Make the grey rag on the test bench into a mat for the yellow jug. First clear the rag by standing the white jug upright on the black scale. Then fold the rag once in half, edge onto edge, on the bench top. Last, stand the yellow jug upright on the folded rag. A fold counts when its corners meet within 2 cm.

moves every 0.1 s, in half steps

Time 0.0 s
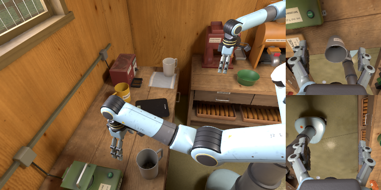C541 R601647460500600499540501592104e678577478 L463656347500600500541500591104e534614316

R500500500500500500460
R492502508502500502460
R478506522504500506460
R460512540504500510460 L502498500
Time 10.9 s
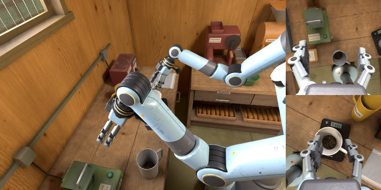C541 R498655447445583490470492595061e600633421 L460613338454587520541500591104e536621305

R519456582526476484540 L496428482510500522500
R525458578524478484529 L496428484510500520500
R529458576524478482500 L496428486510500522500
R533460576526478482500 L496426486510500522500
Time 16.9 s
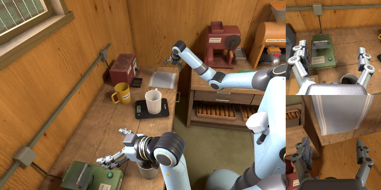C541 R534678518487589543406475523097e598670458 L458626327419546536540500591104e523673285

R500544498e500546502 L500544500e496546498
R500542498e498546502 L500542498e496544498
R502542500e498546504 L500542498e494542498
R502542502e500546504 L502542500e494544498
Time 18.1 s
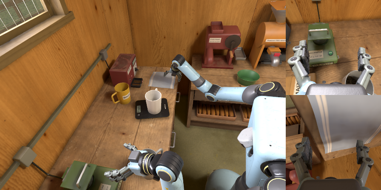C541 R534701518487589543406475523097e597697461 L458649327419546536540500592104e519698284

Re500506500 Le500506500
hold
R500502500
hold
hold
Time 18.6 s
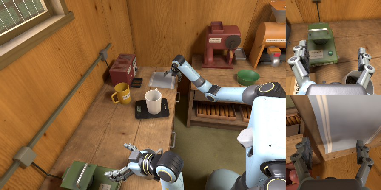C541 R534701518487589543406475523097e597698461 L458649327419546536540500592104e519698284

R506516502
R510532504
R510540504
R508538502
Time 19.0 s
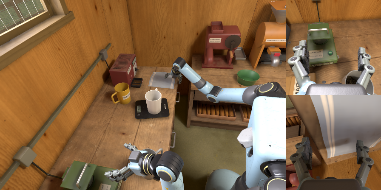C541 R536708518487589543406475523097e600701461 L458649327419546536540500591104e519698284

R504532500 L500500498
R502524500
R500512500
hold
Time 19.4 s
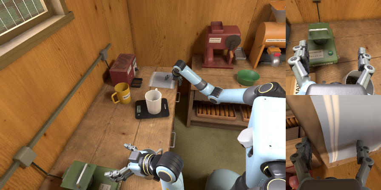C541 R536712518486589544406474523097e602703460 L458649327419546536540500591104e519698284

hold
R506502498500500502500
R510500496500500504491
R510498496502500506500
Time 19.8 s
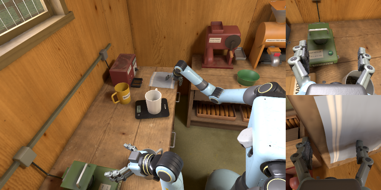C541 R537712518484588544407471523092e605704461 L458649327419546536540500591104e519698284

R510498496502500506486
R510500496502500506500
R510502498500500506491
R510502498502500508500
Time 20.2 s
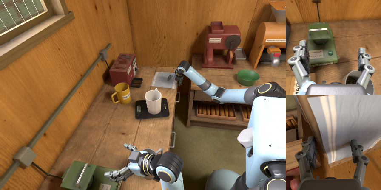C541 R539711517479586546409466523075e609706462 L458649327419546536540500591104e519698284

R510502498502500508491
R510502498502498508500
R510502498500500508493
R508502498500500508500
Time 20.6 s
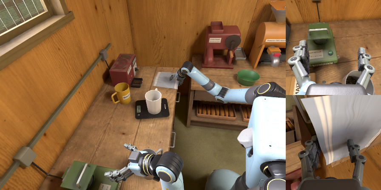C541 R541711517472584547412459522064e616707464 L458649327419546536540500591104e519698284

R508504498502500508494
R506502498502500508500
R506504498500500506500
hold
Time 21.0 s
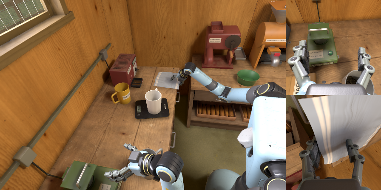C541 R542711516468581548414453521059e622708465 L458649327419546536540500591104e519698284

R502502500500500500500
hold
R502502500500500498496
hold
hold
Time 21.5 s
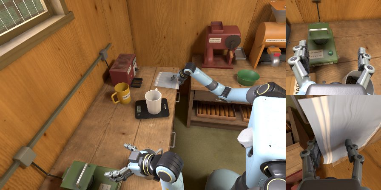C541 R542711516468581548414453521056e622708465 L458649327419546536540500592104e519698284

hold
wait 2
R502490502500500500500
R502478500500500502500
R508472498500500504500
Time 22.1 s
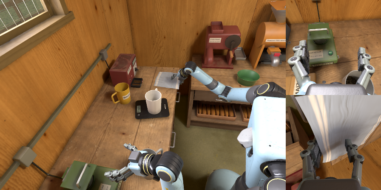C541 R542708516467581548415452521055e623707466 L458649327419546536540500591104e519698284

R514472496500500504486
R516476496502500504500
R514480496502500504500
hold
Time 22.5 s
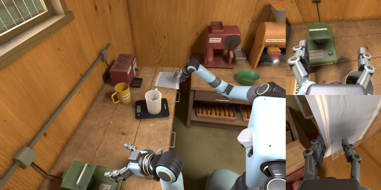C541 R545703516464579549416449521041e627705469 L458649327419546536540500591104e519698284

R504496500
hold
R500498500500500500490
hold
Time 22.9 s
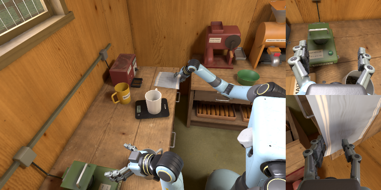C541 R545703516464579549416449521039e627704469 L458649327419546536540500591104e519698284

hold
hold
R502500498500500500469
hold
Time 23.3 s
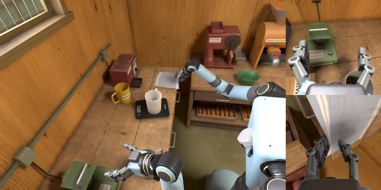C541 R545703515464579549416449521020e627704469 L458649327419546536540500591104e519698284

hold
R500498500
hold
hold
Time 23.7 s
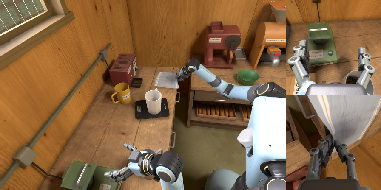C541 R545703515464579549416449521002e627704469 L458649327419546536540500591104e519698284

hold
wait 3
R498496502498500492500
R494490502496500486500
R488488502494500482500
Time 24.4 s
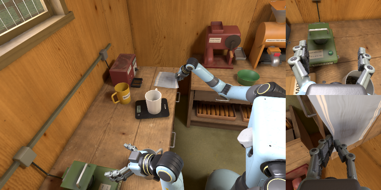C541 R544702516469583547413455521002e622704469 L458649327419546536540500592104e519698284

R484488504494500482500
R478490506496500482500
R472490506496500482500
R466494508498502484500
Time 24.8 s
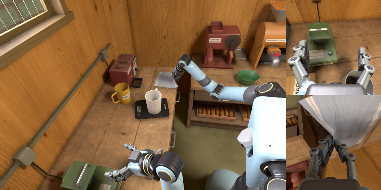C541 R539700517481588544408468523002e607701465 L458649327419546536540500592104e519698284

R460496510498504486500
R456498512498504488500
R454498514498502490500
R456498514500502492500
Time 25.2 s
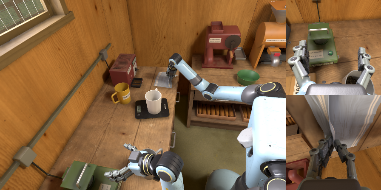C541 R529700520490590542406477525002e592694460 L458649327419546536540500592104e519698284

R458498514500504496500
R458500514
R456500514502502500500
R456498514502504502500
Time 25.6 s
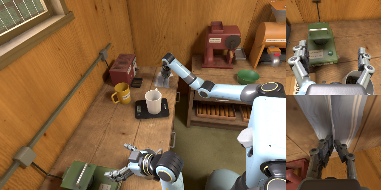C541 R520700523492590543406479527002e583685458 L458649327419546536540500592104e519698284

R456498514502504502500
R456498516502504502500
R458500514
R468506512500502498500
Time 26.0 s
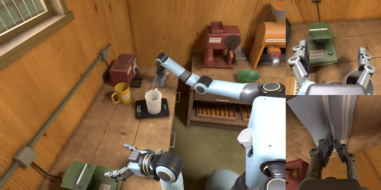C541 R511700526493590543407479529002e576674456 L458649327419546536540500592104e519698284

R480512508498500496500
R490514504498500494500
R496514502498500494500
hold
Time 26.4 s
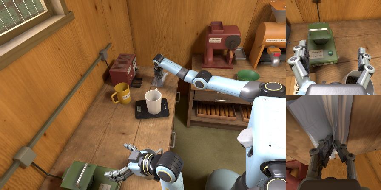C541 R508703526497591541406484530002e573663455 L458649327419546536540500592104e519698284

hold
hold
hold
hold
R500498506502502504500
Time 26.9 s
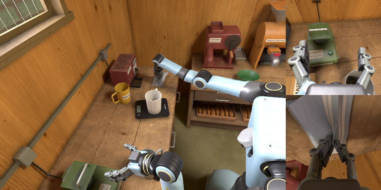C541 R508703526497591542406483530002e573663455 L458649327419546536540500591104e519698284

R498498514504504508500
R496500520504506512500
R494500520504506512500
R496502514504504510500
